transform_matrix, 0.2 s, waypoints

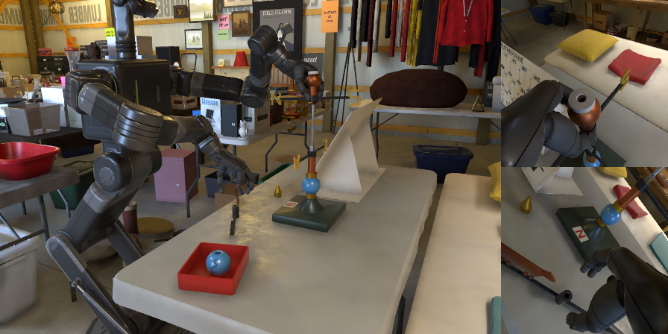R 386 -24 95, 0 0 -100, 93 38 0, 65, tips 15 7 124, 24 87 125, 6 87 125, -10 41 66, -21 39 59. L 608 67 384, 40 -33 -85, -63 -77 0, 20, tips 15 -28 124, 24 -63 125, 7 -65 126, -10 -43 56, -22 -42 51. Base. Camera 870 -1120 510, -35 90 -27, 93 36 -1
right matrix: -0.377 0.926 0.000 0.386 0.926 0.377 -0.001 -0.024 -0.001 0.000 -1.000 0.095; gripper: 0.065; thumb: 0.015 0.007 0.124; index: 0.024 0.087 0.125; middle: 0.006 0.087 0.125; ring: -0.010 0.041 0.066; little: -0.021 0.039 0.059
left matrix: 0.660 -0.634 0.403 0.608 -0.540 -0.773 -0.331 0.067 0.521 0.001 -0.853 0.384; gripper: 0.020; thumb: 0.015 -0.028 0.124; index: 0.024 -0.063 0.125; middle: 0.007 -0.065 0.126; ring: -0.010 -0.043 0.056; little: -0.022 -0.042 0.051
base: 0.000 0.000 0.000

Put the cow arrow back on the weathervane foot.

right matrix: -0.377 0.926 0.000 0.388 0.926 0.377 -0.001 -0.024 -0.001 0.000 -1.000 0.041; gripper: 0.028; thumb: 0.015 0.025 0.125; index: 0.024 0.066 0.125; middle: 0.006 0.067 0.126; ring: -0.010 0.041 0.065; little: -0.022 0.039 0.059
left matrix: 0.663 -0.634 0.398 0.608 -0.544 -0.773 -0.326 0.067 0.514 0.000 -0.858 0.364; gripper: 0.006; thumb: 0.017 -0.049 0.117; index: 0.022 -0.052 0.121; middle: 0.006 -0.054 0.122; ring: -0.011 -0.043 0.056
